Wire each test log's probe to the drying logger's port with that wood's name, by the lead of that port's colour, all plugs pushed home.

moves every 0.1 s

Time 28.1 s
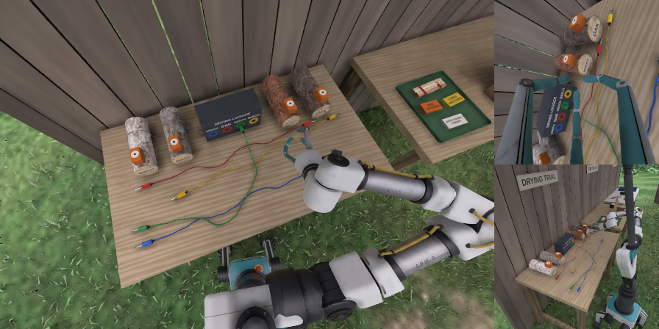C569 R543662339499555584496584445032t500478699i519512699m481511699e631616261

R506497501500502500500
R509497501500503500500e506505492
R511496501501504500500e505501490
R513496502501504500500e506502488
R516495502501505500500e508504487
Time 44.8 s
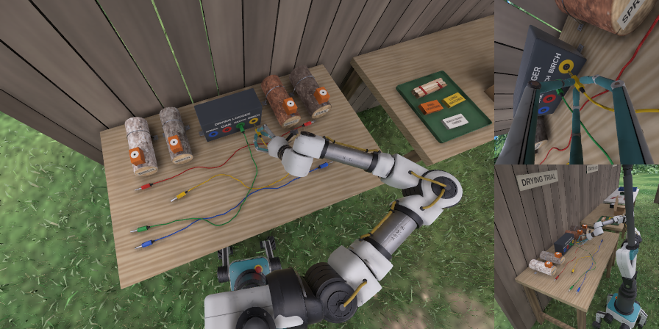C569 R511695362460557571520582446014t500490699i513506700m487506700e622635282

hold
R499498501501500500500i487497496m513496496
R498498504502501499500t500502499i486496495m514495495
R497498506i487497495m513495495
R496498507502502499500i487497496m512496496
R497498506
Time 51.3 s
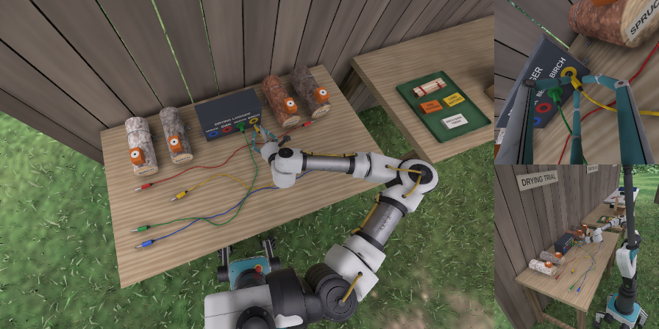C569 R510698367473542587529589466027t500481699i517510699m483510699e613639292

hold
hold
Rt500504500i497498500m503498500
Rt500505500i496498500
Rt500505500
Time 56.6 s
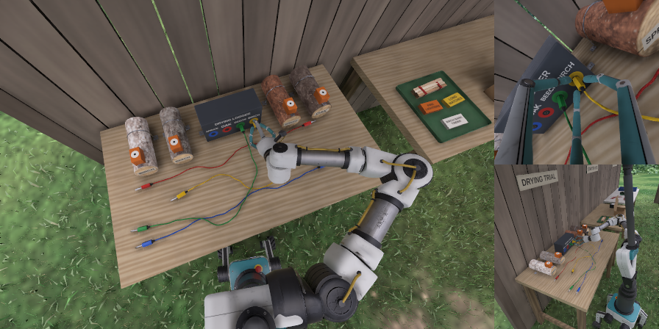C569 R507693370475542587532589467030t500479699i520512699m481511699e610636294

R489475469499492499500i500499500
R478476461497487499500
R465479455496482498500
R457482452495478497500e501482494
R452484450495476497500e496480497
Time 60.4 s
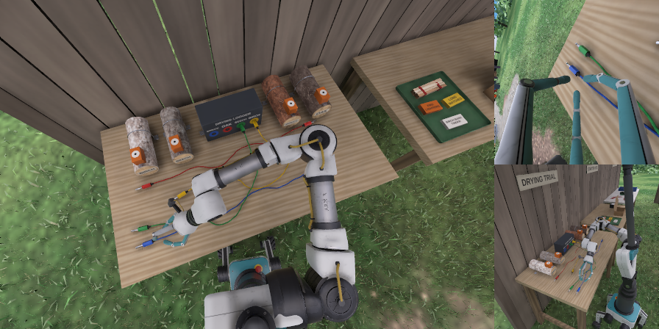C569 R420697254429564472560577524031t500478699i520511699m481511699e547631314

R496501497
R491503496
R483506493
R476509492500501500500
R472511491e469502497
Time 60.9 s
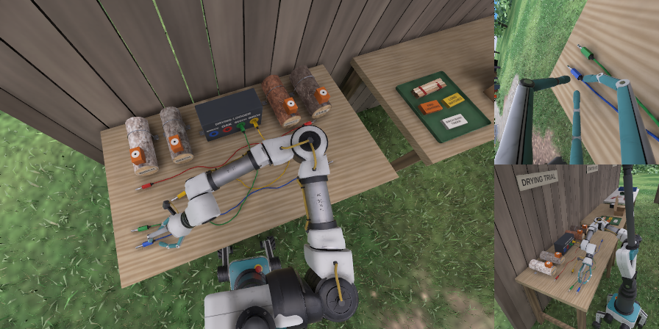C569 R414700252428564472560577524031t500478699i520511699m481511699e541631314

R472512490499501500500e469503496
R476512492e475505497
R482511494e482508498
R489511495e488508499
R493511497e493509500
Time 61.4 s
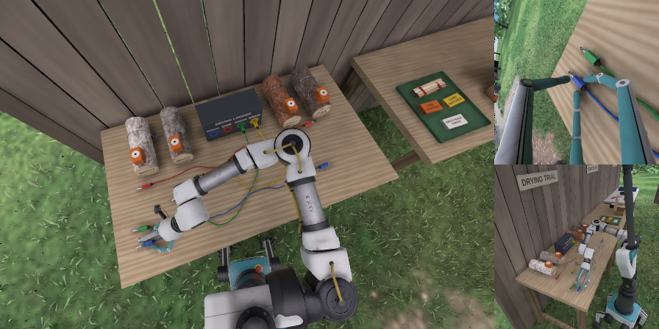C569 R405705249428564472560577523031t500478699i520511699m481511699e531632312

R496509497e496506500
R497506498t500501500i498499500m501499500e498505500
R498504498t500504501i496499501m503498501e498504500
R499504499i496499501m503499501e500505501
R499504499t500504500i496500500m504500500e500505501
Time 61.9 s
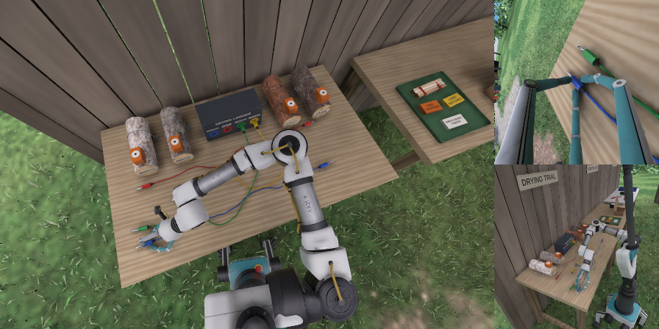C569 R405707249428564472560577523022t500482700i516506699m484506699e529634312

Rt500506499i495500500m505500500e501504501
R499504498t500506500
Ri500503501m500503501
Rt500501500i498502500m502502500
Rt500505498i493499498m507500498
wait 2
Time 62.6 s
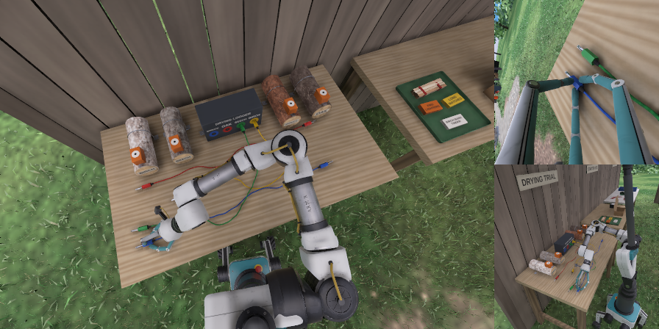C569 R404708249428564472559577523015t500487699i513504699m486504698e529634312

Ri493500499
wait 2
R499500498
R499496499
R501488501500502499500
R505479505500504499500i493499498m506498499
R512469514501508500500t500501499m507497498
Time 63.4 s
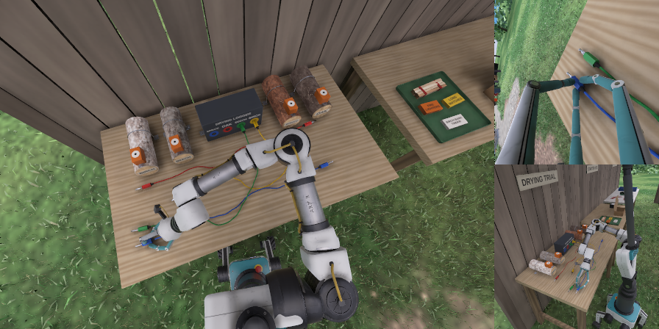C569 R406703250428564475561577521014t500490699i513506699m486506699e530632312

R519465523501513501500i492497497
R526462533501518501500
R532464539501522501500t500501500m508498498
R537470544501525501500i493498498m508499498
R540478546501527501500e546484495
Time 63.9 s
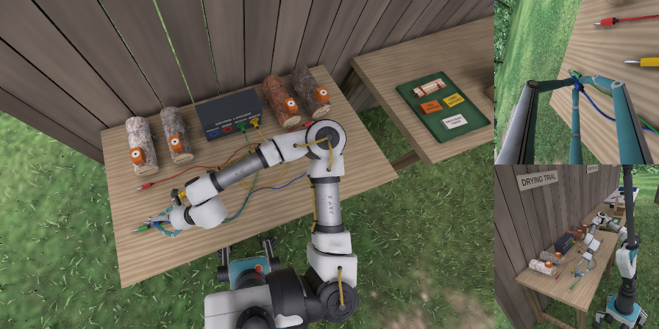C569 R419689269422563498563578503014t500489698i513505699m486505699e547618311

R543488547501529501500e544493497
R544495548501530501500e539498497
R545499548501531501500e534503498
R545501549501531502500e530504497
R545501549501532502500e525503497
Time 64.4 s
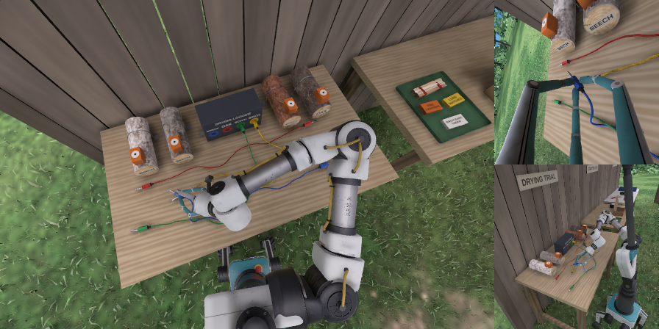C569 R439687293428561534556579476014t500489698i513505699m486505699e564617309

R544500549501532501500e520501497
R544501548501532501500t500501500e517501498
R543502549501531501500e514503498
R539502548502529501500e510503499
R534503546502526500500e507504500
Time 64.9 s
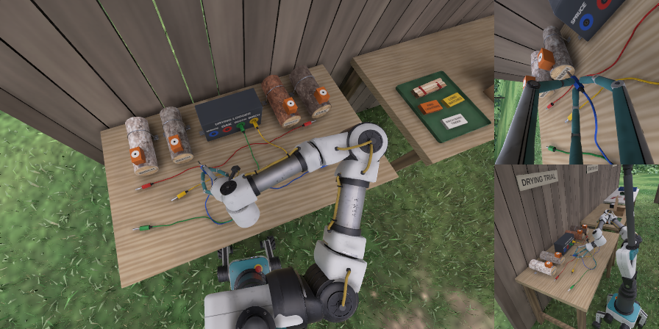C569 R459688317449558563537581455014t500489699i513505699m486505699e571618309

R525506543501521500500i493499498e505507501
R517509541501517500500e504509503
R510511538501513500500m508499498
R506511536501511500500
R504511533500509500500
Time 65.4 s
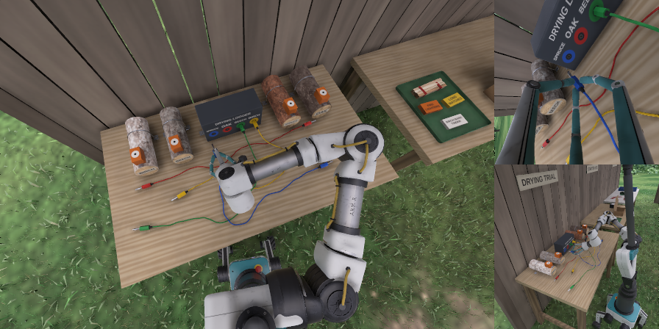C569 R467692336465558574526582448014t500489699i513506699m486506699e572621310

R504510530500508500500
R503507523501506500500e500507502
R502504515501504500500
R500502507
hold
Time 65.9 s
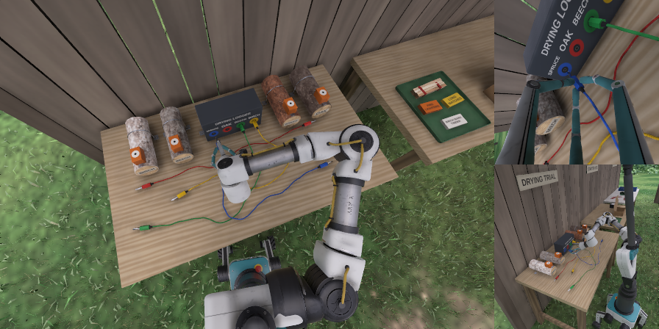C569 R468695345470557576522582447014t500489699i513506699m486506699e571625311

R499499500
hold
Rt499500500
hold
Ri492499498
R498499500500500501500t500502499i489497496m512497496
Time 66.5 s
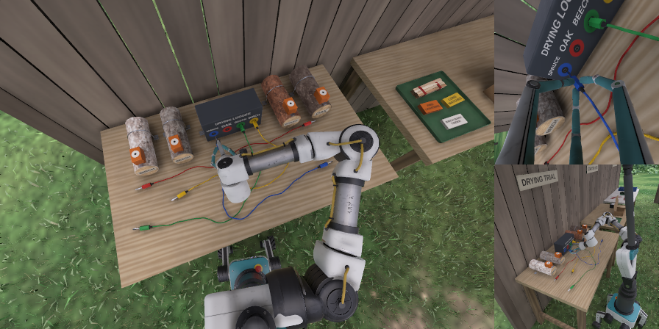C569 R468695345470557576522582447014t500489699i513506699m486506699e571625311

R497500502
R496501505500500502500i489496496m513497496
R495501506500499502500i490497497m512498497
R495501506
R496500506m511498496
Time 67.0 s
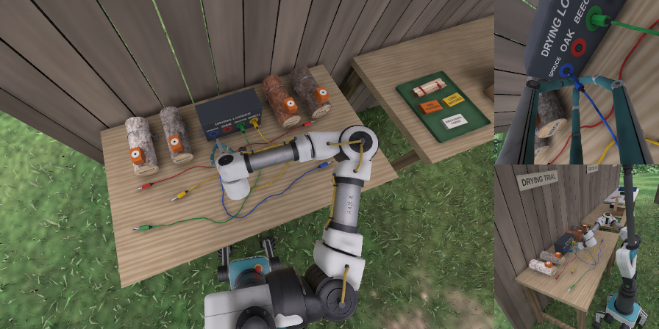C569 R466696347468557576520582447013t500489698i513505699m487506699e572626311

R496499505
R497499505i489497496
R497499505
R497499505
R497499506
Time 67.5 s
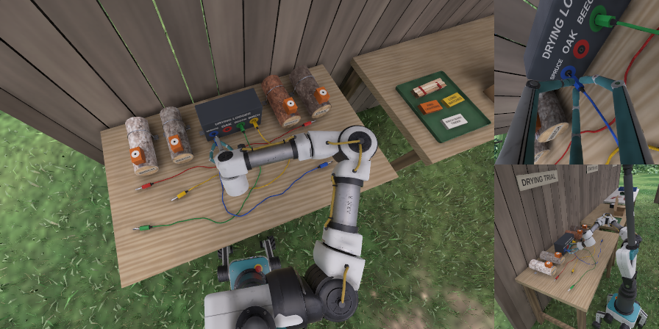C569 R465696350468557576520582447013t500489698i513505699m487506699e571627311

R496498507i489498497
R496498507
R496498506e501499500
R497498505t500501500
R497498504i489496496m511496496
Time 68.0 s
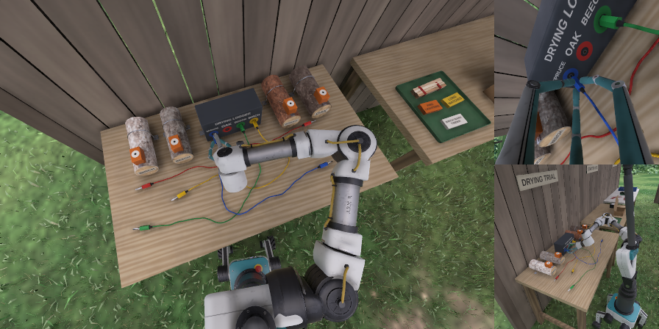C569 R464696353468557576520582447013t500490698i512507699m487507699e571627311

hold
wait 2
Ri495498498m506498498
Rt500499500i500500501m500500501
Ri501500500m499500500
Rt500498500i501501500m499501500
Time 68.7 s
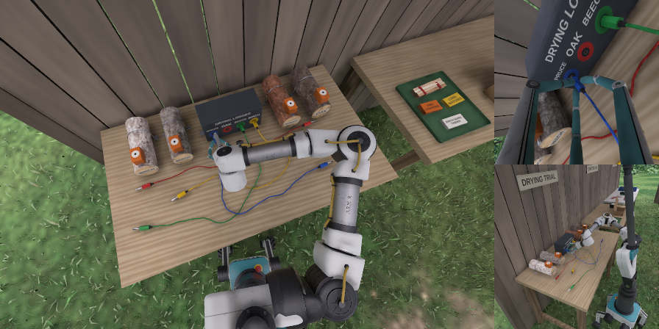C569 R464695353468557576520582447016t500489698i514507699m485507699e571627311

Rt500497500i501501499m499501499
Rt500497500i502501500m498501500
Rt500497500i502501500m498501500
Rt500496500
R500501498502500501500t500496501i501501500m500501500
